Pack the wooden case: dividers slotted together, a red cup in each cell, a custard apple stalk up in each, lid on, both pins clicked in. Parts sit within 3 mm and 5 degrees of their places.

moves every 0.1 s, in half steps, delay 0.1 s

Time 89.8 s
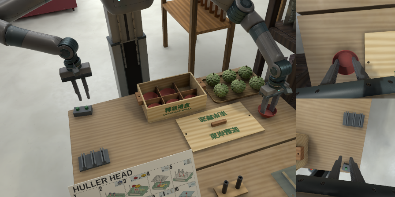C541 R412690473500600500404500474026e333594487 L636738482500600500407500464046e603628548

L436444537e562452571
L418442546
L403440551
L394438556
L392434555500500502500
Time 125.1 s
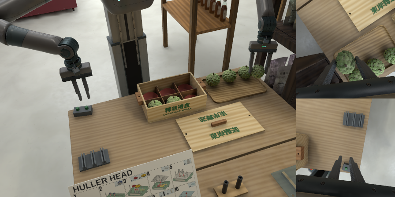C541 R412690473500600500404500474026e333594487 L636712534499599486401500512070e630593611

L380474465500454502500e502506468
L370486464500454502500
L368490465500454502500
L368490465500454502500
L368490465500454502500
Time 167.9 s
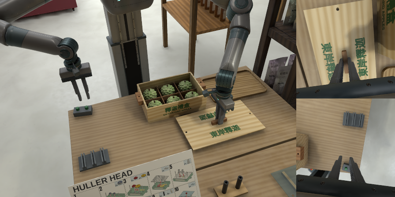C541 R412690473500600500404500474026e333594487 L572735467500600500471500596015e597618533

L495362507e541416508
L471388527
L441420552
L413460575
L400482587500502500500
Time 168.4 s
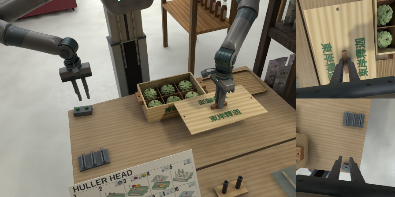C541 R412690473500600500404500474026e333594487 L568710470500600499471501596015e606602536

L393496592
L391500594502504502500e491516494
L391502594e484522489
L391502592e477524481
L391502592
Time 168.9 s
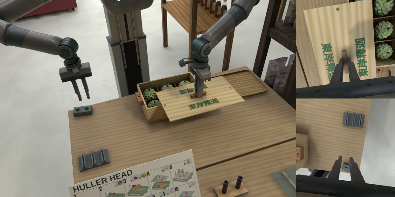C541 R412690473500600500404500474026e333594487 L546708489501600499472501596015e606604537

L391500592500502500500
L393502592
L400500587
L419500572502502502500
L441498552
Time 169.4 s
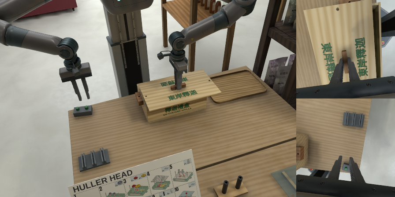C541 R412690473500600500404500474026e333594487 L523709508501600499473501596015e599613532

L468498529
hold
hold
L502498502
hold
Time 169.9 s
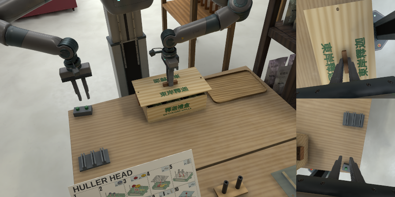C541 R412690473500600500404500474026e333594487 L515709514500600500474500596015e595617530

hold
L502506502
L502512502
L502518502
L502516502
L502514502
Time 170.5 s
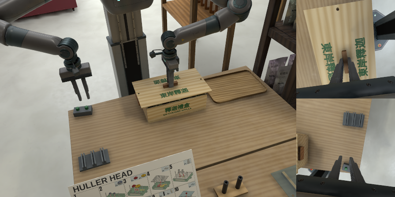C541 R412690473500600500404500474026e333594487 L515712514500600500474500596015e595618531

L502512502
L502512502
L502510502e493500495
L502506502
hold
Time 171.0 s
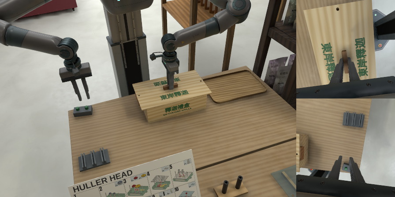C541 R412690473500600500404500474026e333594487 L515715514500600500474500596015e594620531

L502500502500502500500
hold
hold
R498510512500500500510 L500500502500502500519
R492524523 L500498502
R484548544 L500484502
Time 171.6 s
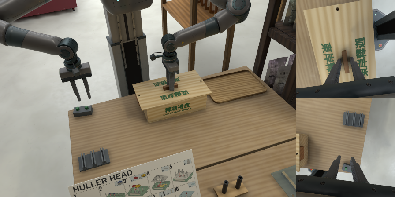C541 R412691474500600500404500474036e333594487 L516715514500600500474500597034e594619531

R475568560 L504464501
R470586576 L526442493
R466594583 L554432484
R468596586 L589442470
R468594584 L611458460
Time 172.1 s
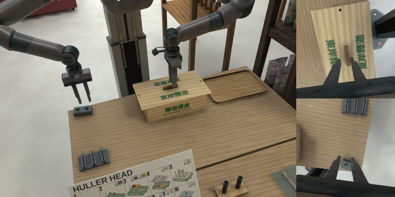C541 R406707487500600501404500474036e331600491 L520706512500600500474500597034e597613531

R469592582 L626474454
R470588576 L631478453
R474570562e506534509 L631478453
R481550545 L631476453
R489526524 L631476453
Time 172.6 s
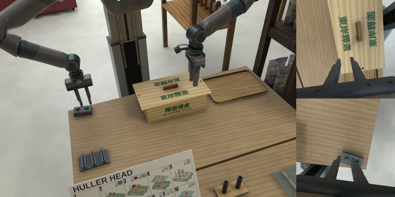C541 R399726503500600500404500474036e330609495 L547700502500600500474500597034e612600543

L631478453e533456543
L631476453
L629476453
L629476453
L629476453
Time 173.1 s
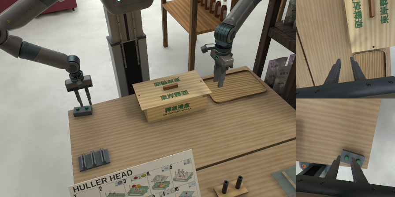C541 R399728505500600500404500474036e331611496 L575695491499600500474500597034e619591553

L629476453
L631476453
L628478455
L620478455e496492491
L596482465e493492482
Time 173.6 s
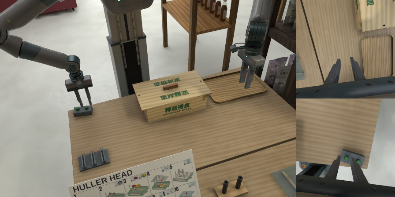C541 R399728505500600500404500474036e331610496 L603691481499600500474499597034e621589557

L570486474
L539492487
R500498502
hold
hold
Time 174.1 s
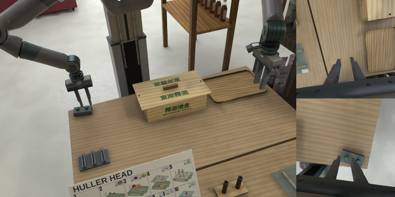C541 R399728505500600500404500474036e331611496 L615689476500600500474500597034e621588555

hold
R495510503
R491522504498498502500
R491534506
R495534505
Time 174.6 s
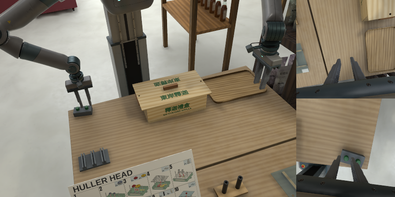C541 R398731505500600500404500473036e331611496 L615689476500600500474500597034e621588555

R497524504500500500500
hold
R500502500
hold
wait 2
R500498502500500500464
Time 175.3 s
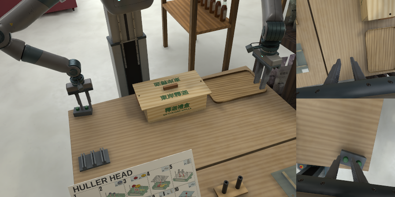C541 R397735505500600500404500473036e332614496 L615689476500600500474500597034e621588555

hold
hold
hold
R500496502
R500482502
R502462500
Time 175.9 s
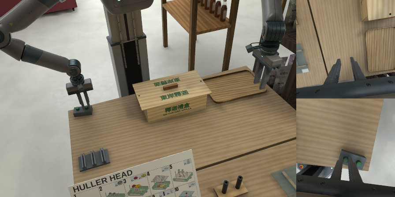C541 R397735505500600500404500473018e332614496 L615689476500600500474500597034e621588555

R512428502
R528406505
R563408512
R599430516e554530449
R625448519e590560429
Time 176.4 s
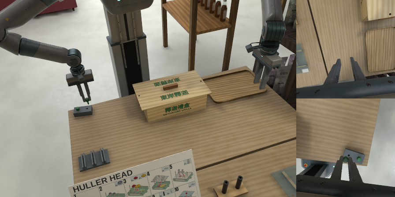C541 R404719506500600500404500473018e330609496 L615689476500600500474500597034e621588555

R635458519e612570421
R637458519e624572425
R636460521e634568427
R634460523
R634460521
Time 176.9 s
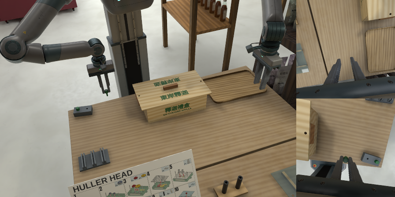C541 R432710510500600500404499473018e353623481 L615689476500600500474500597034e620588555

R636460521
R637462519500502498500
R637468519
R636474521
R636476521
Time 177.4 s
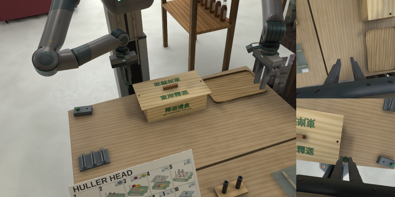C541 R462702513500600500404500474018e386634470 L615689476500600500474500597034e621588555

R638478522
R639480520
R639482520
R637484519
R636488521
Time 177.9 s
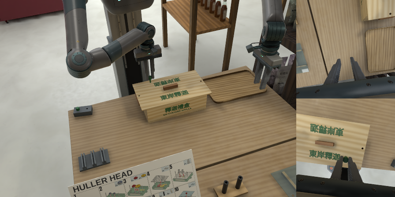C541 R492698518499600500404499474018e420638469 L615689476500600500474500597034e621588555

R637492519
R636496521
R639500520
R639504520e617492548
R637510519e612492555
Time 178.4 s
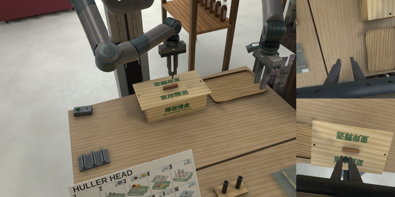C541 R522698522499600500404499474018e448636475 L615689476500600500474500597034e621588555

R635518519e606494563
R631528518e601492568
R625534517e595492571
R599530514
R570522509
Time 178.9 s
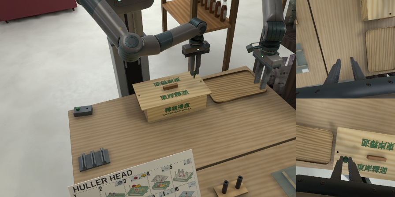C541 R551703525499600500404499474018e472634489 L615689476500600500474500597034e621588555

R536512505
hold
hold
hold
hold
